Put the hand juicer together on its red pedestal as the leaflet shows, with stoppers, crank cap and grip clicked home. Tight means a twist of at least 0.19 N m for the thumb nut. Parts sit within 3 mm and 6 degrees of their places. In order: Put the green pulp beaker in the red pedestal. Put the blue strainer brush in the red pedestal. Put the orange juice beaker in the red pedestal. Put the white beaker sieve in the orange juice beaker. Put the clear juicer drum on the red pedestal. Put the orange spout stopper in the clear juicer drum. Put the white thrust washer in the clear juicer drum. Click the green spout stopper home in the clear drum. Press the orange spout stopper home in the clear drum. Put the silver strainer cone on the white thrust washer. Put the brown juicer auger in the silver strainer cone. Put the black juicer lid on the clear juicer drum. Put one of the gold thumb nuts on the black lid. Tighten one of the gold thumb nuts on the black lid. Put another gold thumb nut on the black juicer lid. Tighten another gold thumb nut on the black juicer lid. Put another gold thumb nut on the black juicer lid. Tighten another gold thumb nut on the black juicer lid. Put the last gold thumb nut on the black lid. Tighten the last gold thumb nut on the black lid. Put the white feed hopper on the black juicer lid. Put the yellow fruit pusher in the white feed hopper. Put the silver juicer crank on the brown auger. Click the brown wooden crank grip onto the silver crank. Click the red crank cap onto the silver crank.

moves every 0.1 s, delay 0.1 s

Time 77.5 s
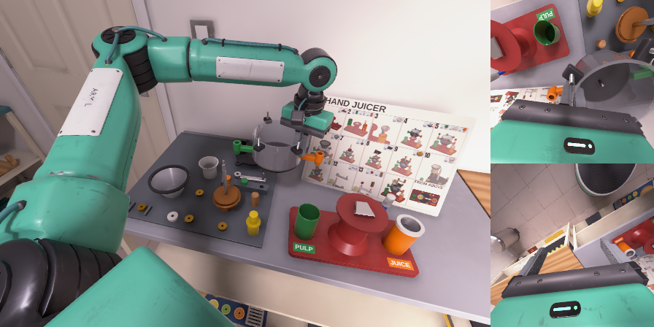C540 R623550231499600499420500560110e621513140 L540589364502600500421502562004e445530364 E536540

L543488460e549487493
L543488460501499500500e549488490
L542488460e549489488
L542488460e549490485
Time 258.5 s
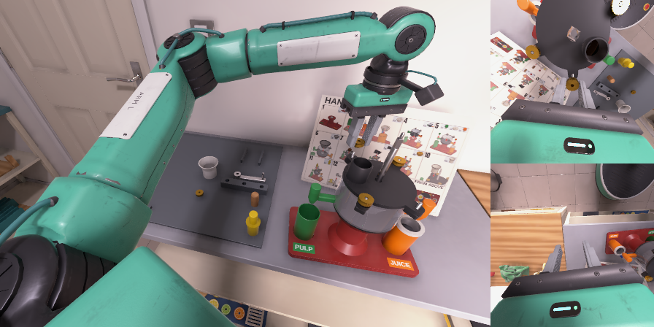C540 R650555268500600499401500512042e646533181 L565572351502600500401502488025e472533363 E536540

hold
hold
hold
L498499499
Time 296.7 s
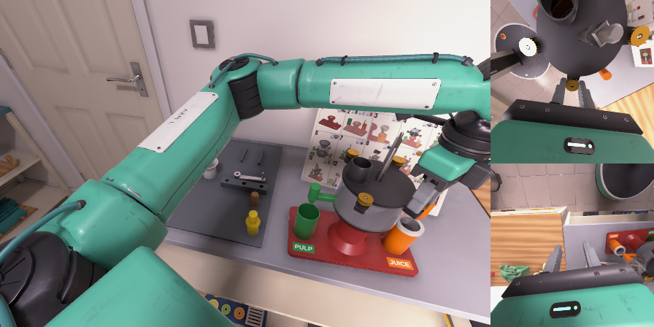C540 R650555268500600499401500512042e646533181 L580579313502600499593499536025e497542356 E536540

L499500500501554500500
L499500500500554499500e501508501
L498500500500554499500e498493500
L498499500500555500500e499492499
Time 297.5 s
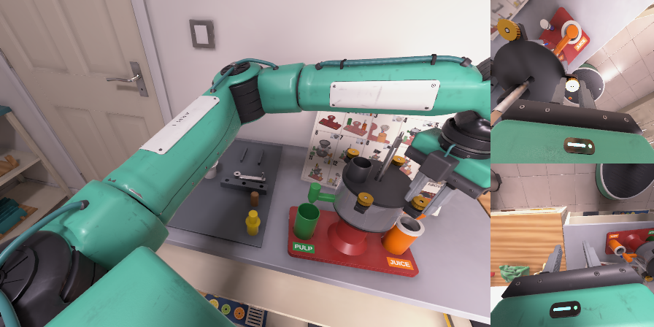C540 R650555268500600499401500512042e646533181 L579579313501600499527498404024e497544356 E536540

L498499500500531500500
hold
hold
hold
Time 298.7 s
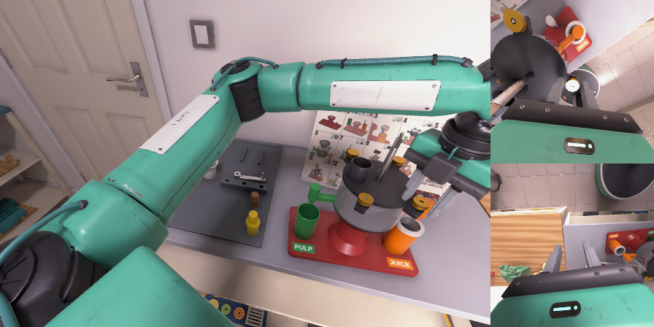C540 R650555268500600499401500512042e646533181 L580579313501600499557498418035e497542356 E536540

L498499500499445500500
L499499500499444500500
L499499500500444500500e498491499
L499499500500444500500
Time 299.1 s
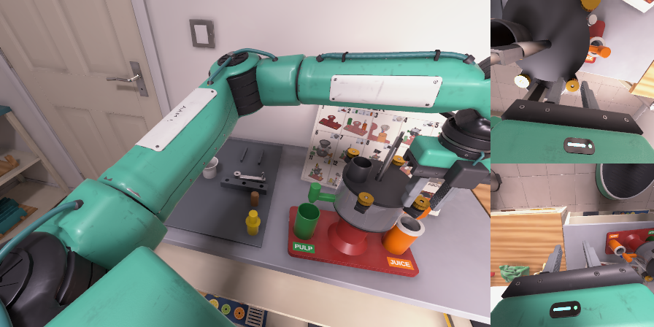C540 R650554268500600499401500512042e646533181 L580579313502600499599498489035e496539355 E536540

L498498499500445500500e498489498
L498499499500445500500
L499499500500444500500e498490498
L498500500499444500500
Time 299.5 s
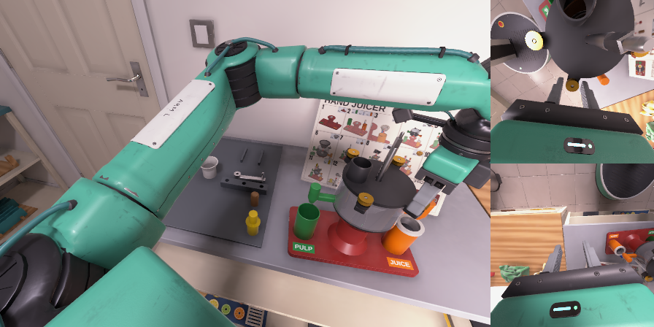C540 R650555268500600499401500512042e646533181 L580579313502600499567499575035e495533354 E536540

L498498500499444500500e498488497
L498499500500445500500
L499499500500445500500
L499499499499445500500e499489496
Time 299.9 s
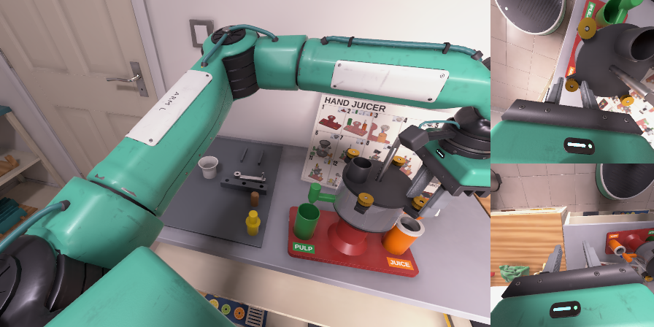C540 R650555268500600499401500512042e646533181 L580579313501600499498501600035e494528353 E536540

L498499500500444500500
L498498500500445500500
L499498499500445499500e499487495
L499499500500445500500e499484493
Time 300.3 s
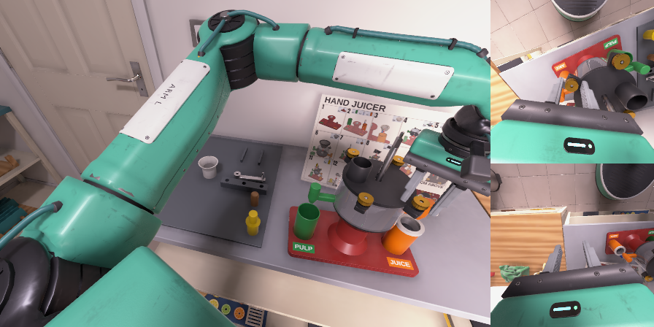C540 R650554268500600499401500512042e646533181 L580579313501600499424502564035e493523352 E536540

L498499499499445500500
L498499499499445500500e499485493
L499499500500445500500
L499499500500449500500
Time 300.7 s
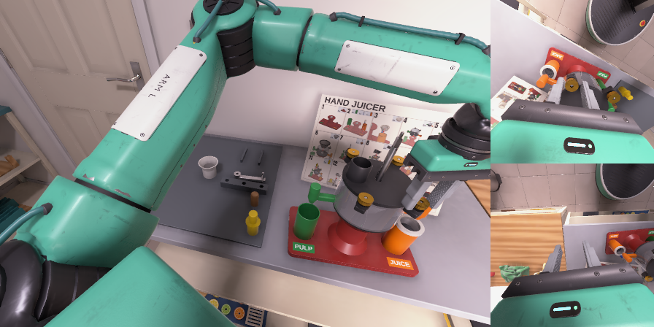C540 R650555268500600499401500512042e646533181 L580579313501600498401501486035e492516348 E536540

L498499500500468500500
hold
hold
L498499500500500499500
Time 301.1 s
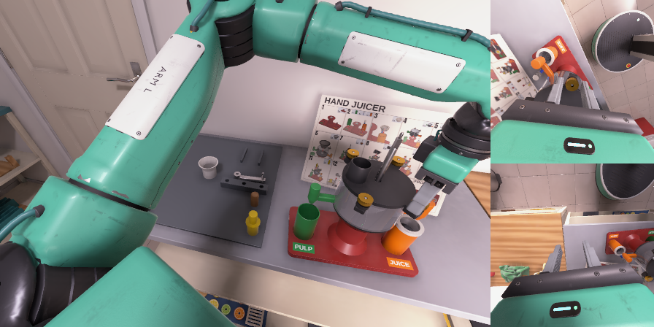C540 R650555268500600499401500512042e646533181 L580579313501600499420500440035e492512346 E536540

hold
L499499499500500500500
hold
L499500500500501500480
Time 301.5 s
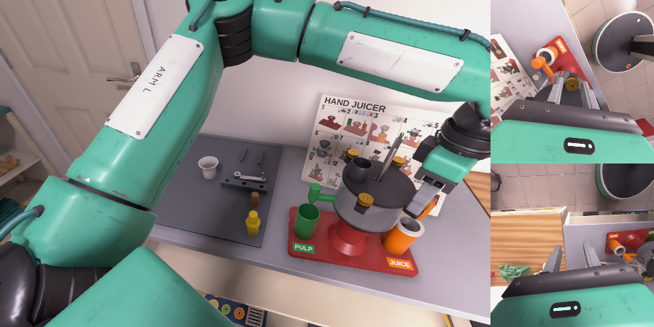C540 R650555268500600499401500512042e646533181 L580579313502600499420501440035e492512346 E536540

L498500500500504500500
L498499500500510500500e501502500
L498499500500529500500
L498499500500549500500
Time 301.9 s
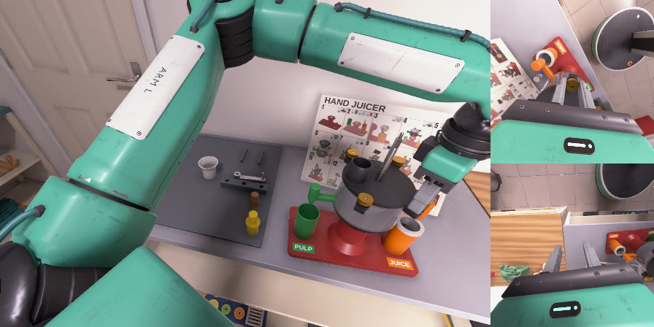C540 R650555268500600499401500512042e646533181 L580579313502600499413501451025e492514347 E536540

L498499500500557499500e503518509
L498499500500558499500
L498499500501558499500e504517506
L498499500501558500500
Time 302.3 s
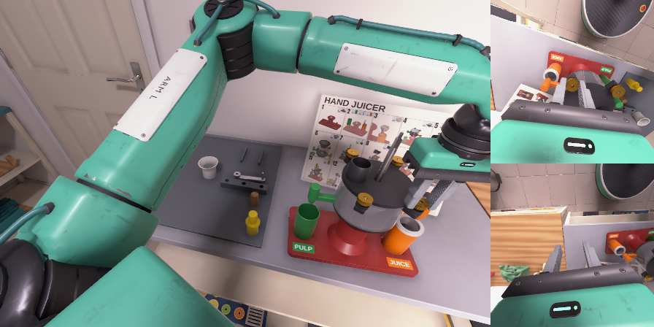C540 R650555268500600499401500512042e646533181 L580579313502600499403502524025e492520350 E536540

L498499500500558500500e504516505
L498499500500557500500
L498499500500557500500
L498499500500558500500e505514503
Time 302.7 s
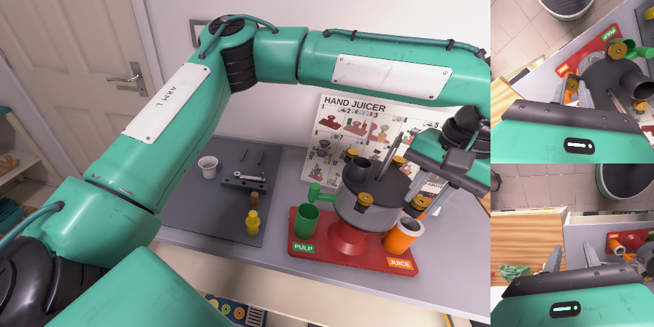C540 R650554268500600499401500512042e646533182 L580579313502600499458502591025e493526353 E536540

L498499500500559500500
L498499500501558499500e503513503
L498499500501558499500
L498499500501558500500e504511501
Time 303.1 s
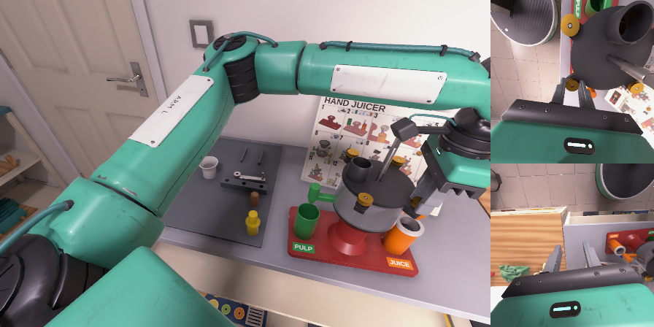C540 R650555268500600499401500512042e646533181 L580579313502600499554500584025e495534355 E536540

L498499500501558500500
L498499500501558500500e504510501
L498499500500558500500
L498499500500558500500e503510501
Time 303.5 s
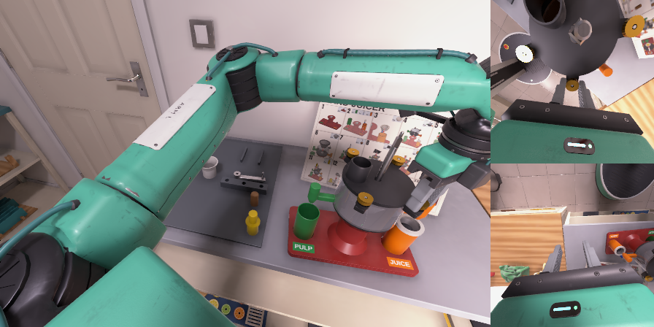C540 R650555268500600499401500512042e646533181 L579579313502600499597499523025e496537355 E536540

L499499500501557500500
L499499500501558499500
L498499500500559499500e501508501
L498499500500558500500
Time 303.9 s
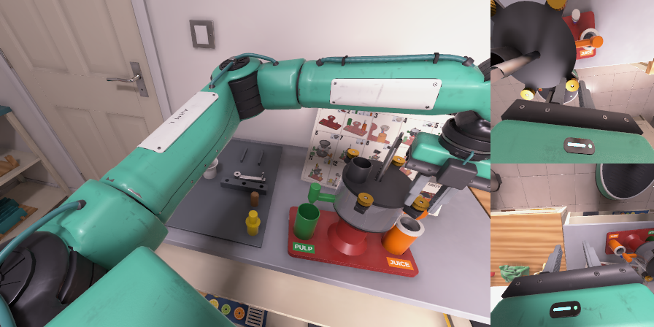C540 R650555268500600499401500512042e646533181 L580579313502600499579498438025e497542356 E536540

L498499500500558500500
L498499500500554500500e503508500
L499499500500534500500
hold
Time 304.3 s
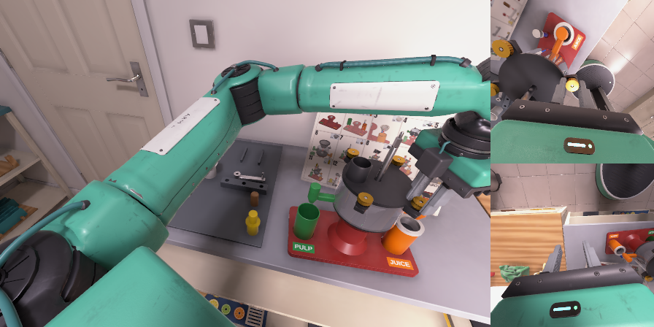C540 R650555268500600499401500512042e646533181 L579579313501600499504499400025e498545356 E536540

L498499500500502499500
hold
hold
L498499500500497500510
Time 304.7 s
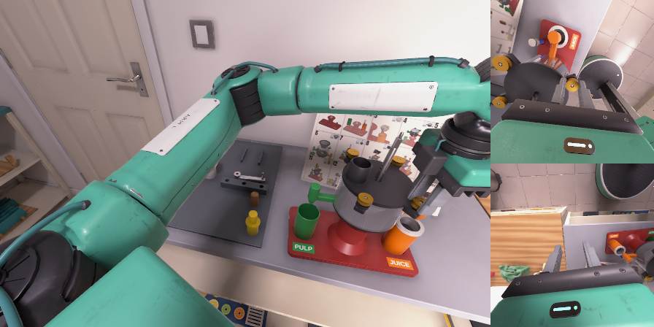C540 R650555268500600499401500512042e646533181 L580579313502600499494499400025e497545356 E536540

L498499500500490500500
L499499500500473500500
L499499499500456500500e500494499
L499499499500448500500
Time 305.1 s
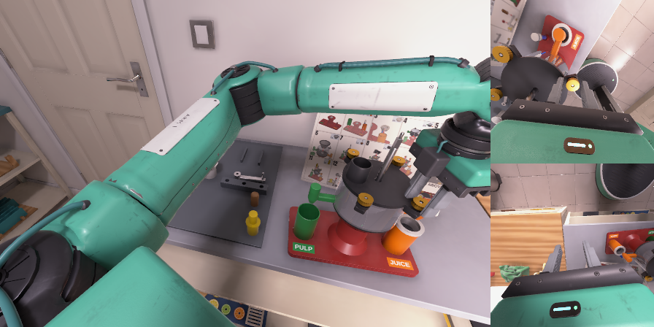C540 R650555268500600499401500512042e646533181 L580579313502600499514498401035e498545356 E536540

L498499499500446500500e499492499
L498499500499446500500
L499499500499446500500e498492499
L499499500500446500500
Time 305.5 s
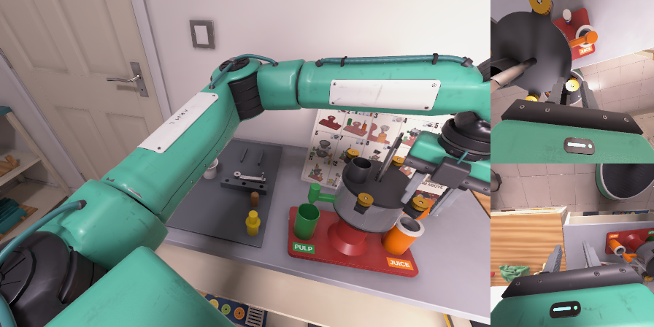C540 R650555268500600499401500512042e646533181 L580579313502600499587498451035e496540356 E536540

L498499500500446500500
L498499499500446500500e498492499
L498499500500446500500
L499499500499447500500e499491498
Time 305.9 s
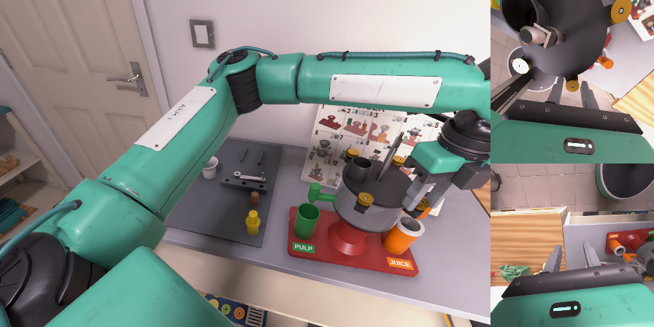C540 R650554268500600499401500512042e646533181 L580579313502600499598498521035e496537355 E536540

L499499500499447500500
L498498500500446500500
L498499499500446500500e499489497
L499499500500446500500
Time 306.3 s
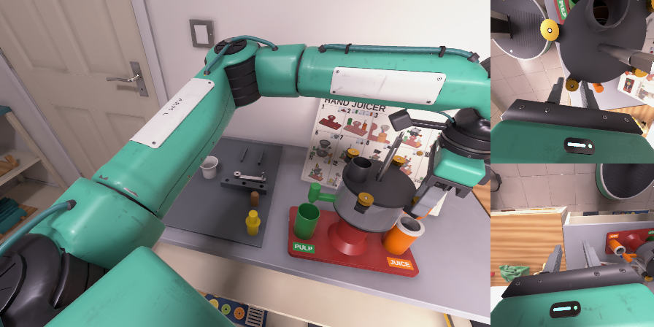C540 R650554268500600499401500512042e646533181 L580579313502600499542500591035e495531354 E536540

L499499500499446500500e499489497
L498499500499446500500
L498498500500446500500
L498499499500446500500e499487495
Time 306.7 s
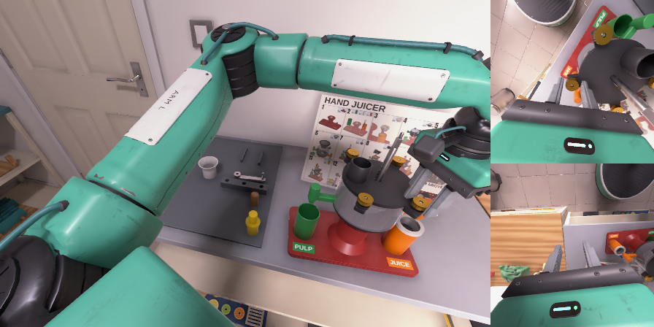C540 R650555268500600499401500512042e646533181 L580579313501600499471502596035e494528353 E536540

L499499499500446500500
L498499500500446500500e499487495
L499499500500446499500
L499498500499446499500e499485493
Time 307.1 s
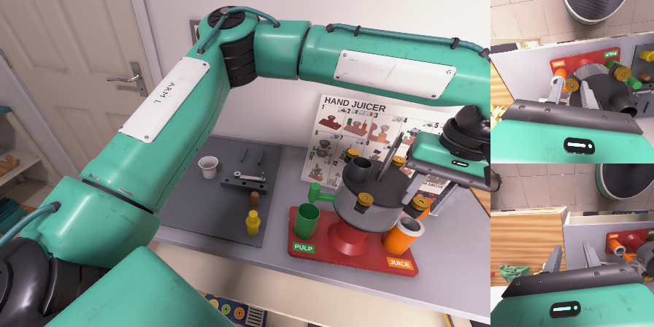C540 R650555268500600499401500512042e646533181 L580579313501600499410501544035e493521351 E536540

L498499500499447500500
L498499500500447500500
L498499499500450500500e500486492
L498499499500470500500
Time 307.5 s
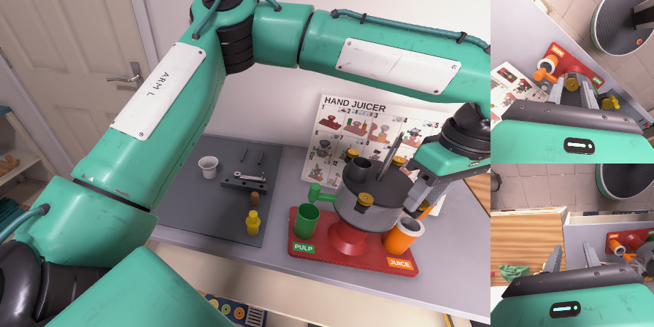C540 R650555268500600499401500512042e646533181 L580579313502600499407501463035e492515348 E536540

L499498500500489500500
hold
hold
L498500500500505499481
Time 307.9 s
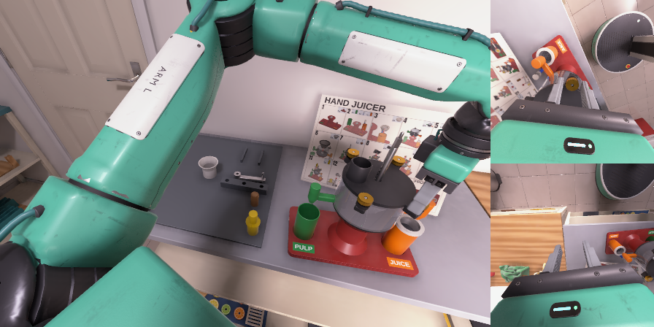C540 R650555268500600499401500512042e646533181 L580579313501600499421500439035e492512346 E536540

L498500499500512499500
L498499499500530500500
L498499500500548500500e504515507
L498499499500557500500
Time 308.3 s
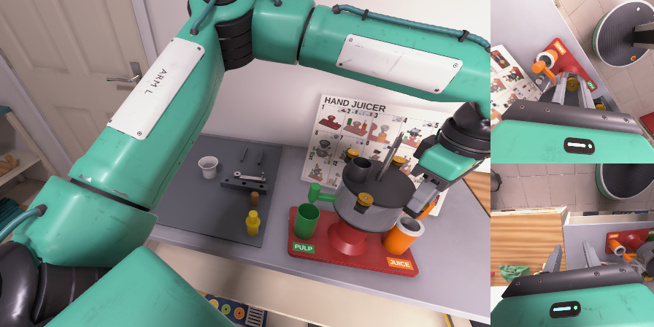C540 R650555268500600499401500512042e646533181 L580579313502600499409501459024e492515348 E536540

L498499499501558500500
L498499499500558500500e504517506
L498499499500559500500
L498500499500558500500
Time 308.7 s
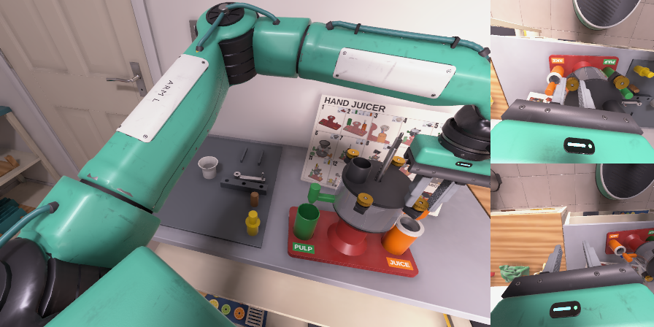C540 R650555268500600499401500512042e646533181 L580579313502600499416502554024e493523352 E536540

L498500499500558500500e503516505
L498500500500558500500
L498500500500558500500e504514503
L498500500500558500500
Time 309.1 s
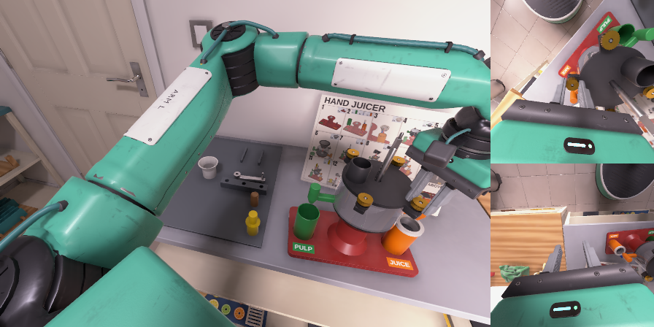C540 R650555268500600499401500512042e646533181 L580579313502600499479501598024e494528353 E536540

L498500500500558500500
L498500500500557500500e503512502
L498500500501558499500
L498500500501558499500
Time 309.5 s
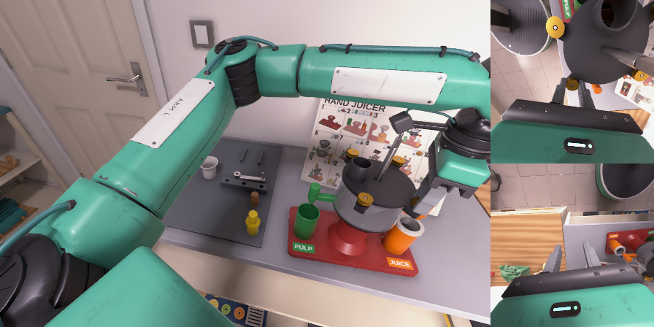C540 R650554268500600499401500512042e646533182 L580579313501600499570500571024e495535355 E536540

L498500501500558500500e503512502
L498500501500558500500
L498500501501558500500e503510501
L498500500501558500500
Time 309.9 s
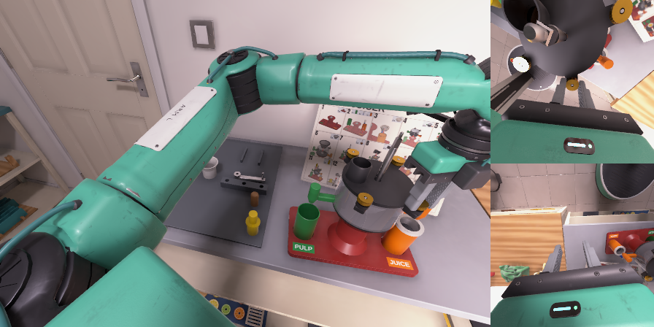C540 R650555268500600499401500512042e646533182 L580579313501600498599498490024e496540356 E536540

L499500500501558499500e503508500
L499500500500559499500
L499500500500558500500
L499500500501558500500e503508500
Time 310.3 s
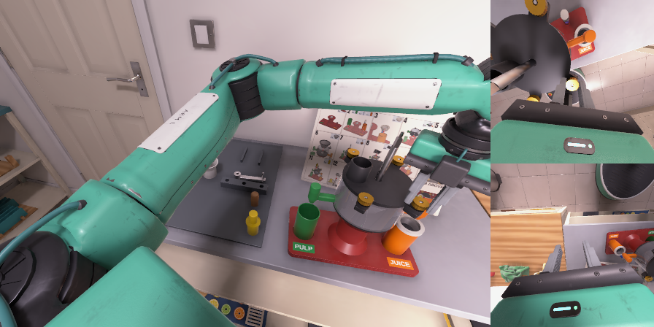C540 R650554268500600499401500512042e646533182 L580579313501600499564498423024e497542356 E536540

L499500500501553499500
L499500500500533499500
L499499500500512500500
hold
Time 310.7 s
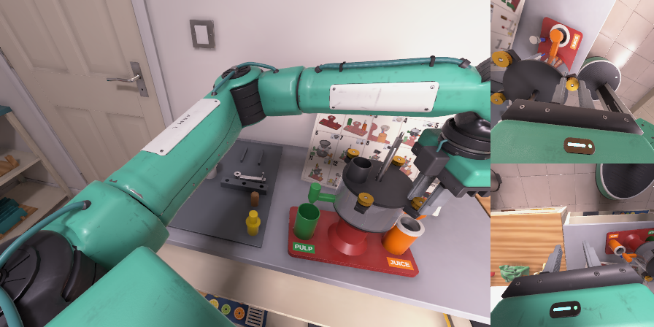C540 R650555268500600499401500512042e646533181 L580579313502600499495499400024e498546356 E536540

hold
L499499500500497500511
L499499500500490500500
L499499499500471500500e498494500
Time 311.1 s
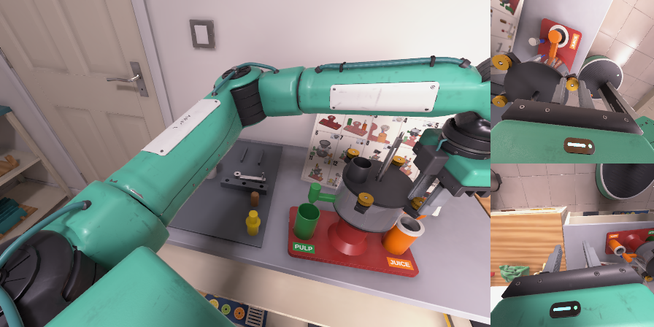C540 R650555268500600499401500512042e646533181 L580579313501600499498499400035e498545356 E536540

L498499499500452500500
L498499500500443500500
L498499500500442499500e497493500
L499499500500442499500
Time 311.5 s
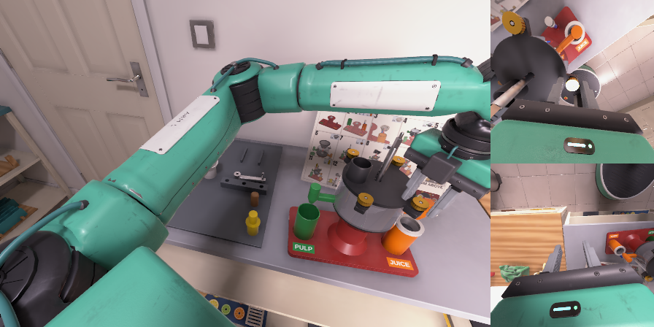C540 R650555268500600499401500512042e646533181 L580579313501600499565498424035e497542356 E536540

L498499500499442500500e499492499
L498499499499441500500
L498499499500442500500e499490498
L499499500500443500500
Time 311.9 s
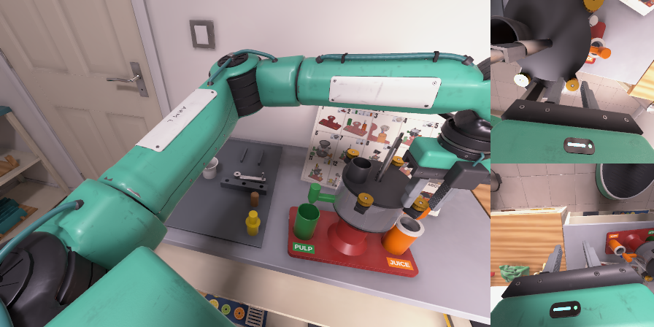C540 R650555268500600499401500512042e646533181 L580580313502600499600498503035e496538355 E536540

L499498500499442500500
L498499500499442500500e499490498
L498499500500441500500
L498499499500441500500e499489497
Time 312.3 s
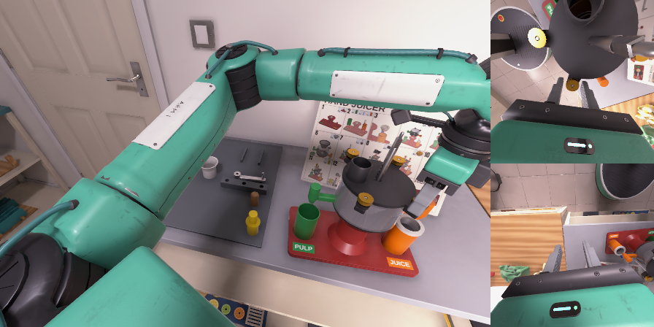C540 R650555268500600499401500512042e646533181 L580579313502600499569500572035e495535355 E536540

L499499499499442500500
L499499500499442500500e498489497
L498499500500442500500
L498498500500442500500e498487496
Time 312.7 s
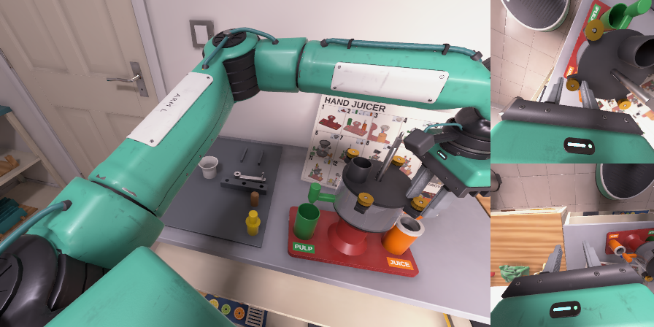C540 R650555268500600499401500512042e646533181 L580579313501600499487501599035e494529353 E536540

L498499500499442500500
L499499500500442500500e498486495
L499499500500442500500
L499499499500442500500e499484493
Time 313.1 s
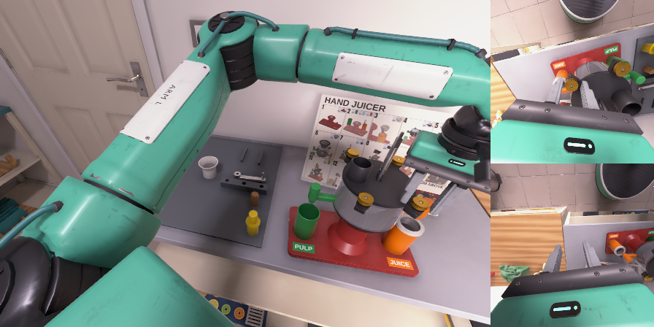C540 R650555268500600499401500512042e646533181 L580579313501600499414502552035e493523351 E536540

L498499500500442500500
L498498500500441500500e498484492
L499499499500446499500
L499499499500466499500
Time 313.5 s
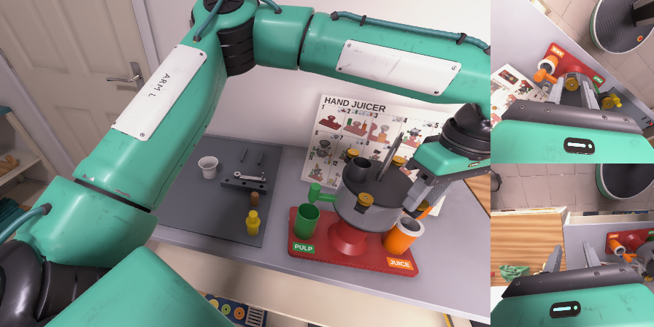C540 R650555268500600499401500512042e646533181 L580579313501600499406501466035e492515348 E536540

L498499500
hold
hold
L499499499500504500481
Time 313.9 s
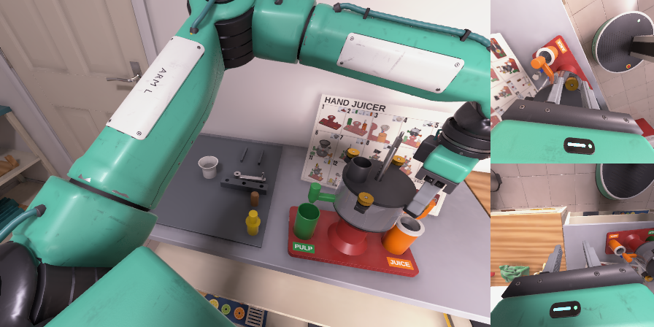C540 R650554268500600499401500512042e646533182 L580579313502600499420501440035e492513347 E536540

L499499499500511500500e502502501
L498499500500530500500
L498499500500548500500
L498499500500556500500e503518508
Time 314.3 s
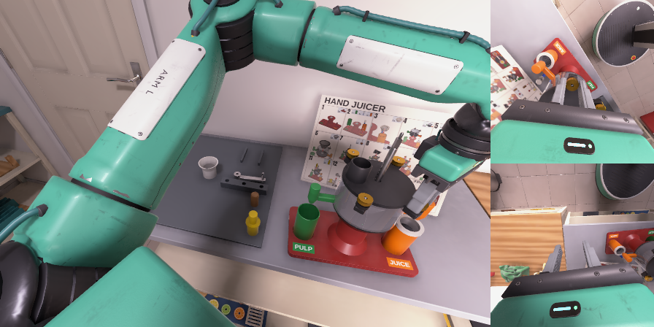C540 R650555268500600499401500512042e646533181 L580579313502600499408501460025e492515348 E536540

L498499500500558500500
L498499500500558499500e503517506
L498499500500558499500
L498499500500558500500
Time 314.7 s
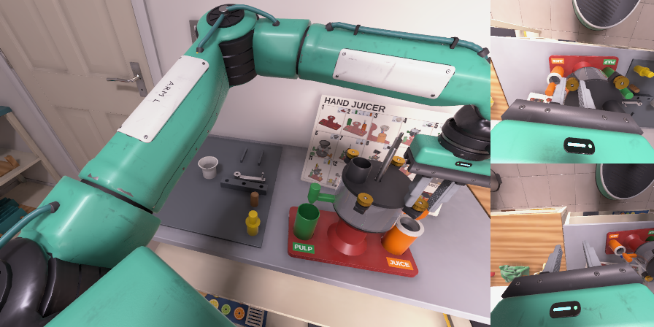C540 R650555268500600499401500512042e646533181 L580579313502600499411502545025e493522351 E536540

L498499500501558500500e504514504
L498499500501558500500
L498499500500558500500e504513503
L498499500500557500500
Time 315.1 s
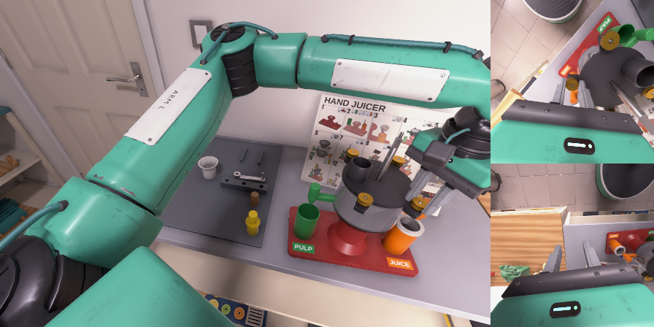C540 R650555268500600499401500512042e646533181 L580579313502600499489501599025e494530354 E536540

L498500500500558500500
L498499500501558500500e503512502
L498499500501558500500
L498500500500558500500e504511501
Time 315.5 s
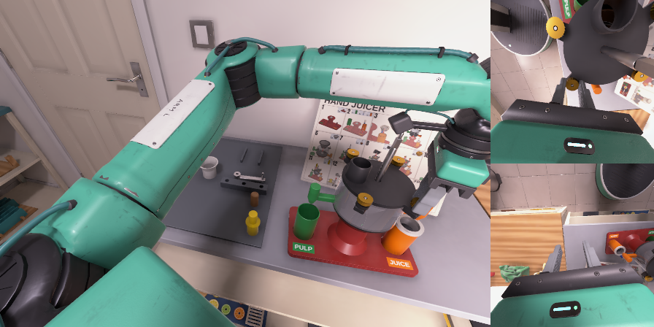C540 R650555268500600499401500512042e646533181 L580579313502600499562500578025e495534355 E536540

L499500500500558499500
L499500499501558499500
L499500499501558500500e504509500
L498500499501559500500
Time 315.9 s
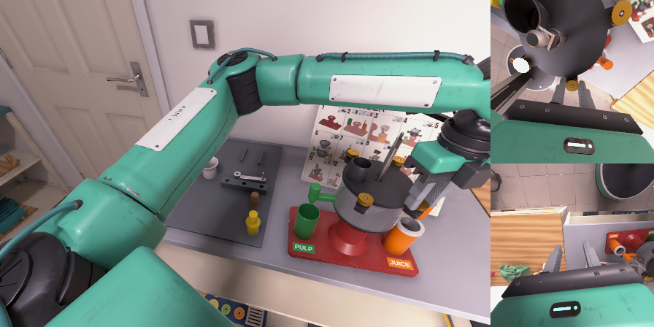C540 R650555268500600499401500512042e646533181 L580579313502600499600498502026e496539355 E536540

L498499499500559500500
L498499499500559500500e503508500
L499499500500558499500
L499499500500559499500
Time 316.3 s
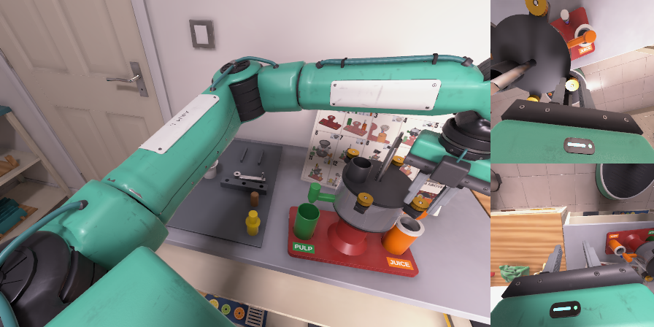C540 R650555268500600499401500512042e646533181 L579579313501600499564498423025e497543356 E536540

L498500500500555500500e502506500
L498500500500534500500
hold
hold
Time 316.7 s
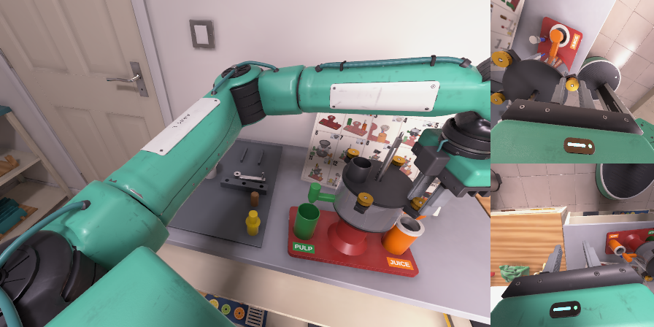C540 R650555268500600499401500512042e646533182 L580579313502600499495499400025e498545356 E536540

hold
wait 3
L500499501500499500500
L500499501500498500500
L500499501500498500500
